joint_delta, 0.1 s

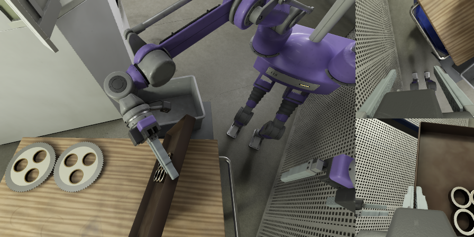R joints 20 54 86 76 82 -22, 713 -212 997, 41 86 -32, 10 -39 -92, 4. L joints -12 41 65 -2 81 12, 591 51 1011, 0 0 -100, 0 -100 0, 80. Torso joints 249. Camera 753 -148 1402, -37 -28 -89, -53 85 -5

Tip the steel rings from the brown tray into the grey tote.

R500494502499498496496 L500497503500500500500
